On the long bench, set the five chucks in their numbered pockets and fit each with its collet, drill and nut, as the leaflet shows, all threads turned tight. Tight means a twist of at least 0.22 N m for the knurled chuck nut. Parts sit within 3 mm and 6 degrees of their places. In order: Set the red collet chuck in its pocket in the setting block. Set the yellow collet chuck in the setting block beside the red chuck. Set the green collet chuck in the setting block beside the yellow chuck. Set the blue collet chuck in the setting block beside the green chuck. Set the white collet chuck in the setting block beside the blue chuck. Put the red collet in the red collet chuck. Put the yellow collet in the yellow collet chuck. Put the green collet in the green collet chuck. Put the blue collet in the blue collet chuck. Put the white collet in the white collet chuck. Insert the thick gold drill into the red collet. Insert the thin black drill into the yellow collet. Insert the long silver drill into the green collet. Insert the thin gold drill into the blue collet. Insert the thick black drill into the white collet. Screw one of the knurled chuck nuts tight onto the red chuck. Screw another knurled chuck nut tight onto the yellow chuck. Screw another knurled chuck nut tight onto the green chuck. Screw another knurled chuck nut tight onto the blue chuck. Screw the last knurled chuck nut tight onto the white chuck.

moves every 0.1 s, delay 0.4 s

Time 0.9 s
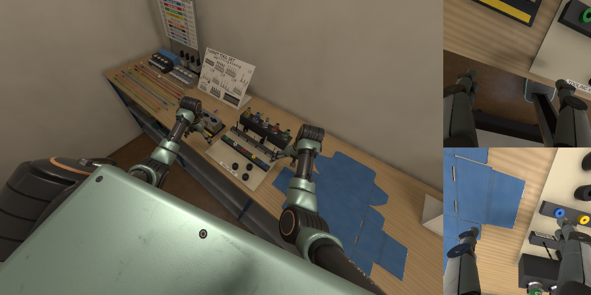C557 R580666333500600500409501541126t500425646i512574647m488574647e554616258 L467666373500600500591500459126t500575645i512426647m488426647e438620299 E524557

R504508483 L498493504506497500500t500489500i500511500m500511500
R506516469500503501500 L496489507510494499500t500488500i500512500m500512500
R506521459500504501500 L495486510513491499500t500490500i500511500m500511500
R499495504500499500500 L501500496498501500500t500493500i500511500m500511500
L504506491t500494500i500511500m500511500
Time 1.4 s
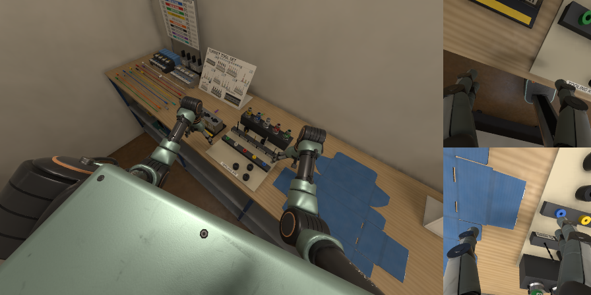C557 R581667331501600500409501542126t500425646i512574647m488574647e554616257 L467665374500600503591501460126t500573646i512428647m488428647e438620299 E524557

Lt500495500i500511500m500511500
Lt500494500i500511500m500511500
Lt500493500i500511500m500511500
Lt500492500i500511500m500511500
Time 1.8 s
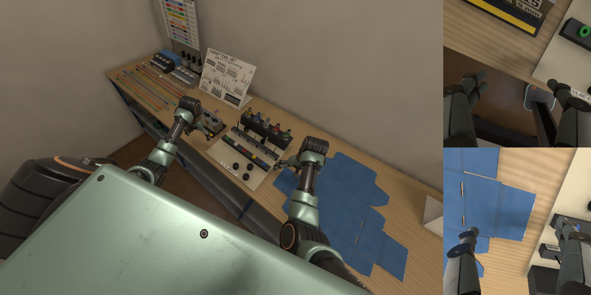C557 R582668329500600501410500543126t500425646i512574647m488574647e554621252 L466663376501600507593502462098t500560646i512444647m488444647e436621300 E524557

Lt500491500i500512500m500512500
Lt500491500i500512500m500512500
Lt500491500i500511500m500511500
Lt500491500i500506500m500506500
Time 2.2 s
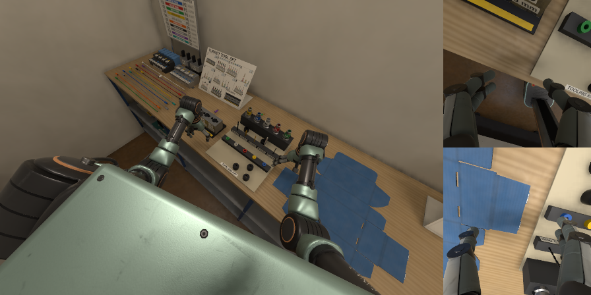C557 R582668328500600499410500543126t500425646i512574647m488574647e554618254 L467664375501600506592502462077t500552646i512458647m488458647e437620298 E524557

Lt500489500i500504500m500504500
Lt500488500
Lt500495499i500505499m500505499
R500499499 Lt500497500i500501500m500501500
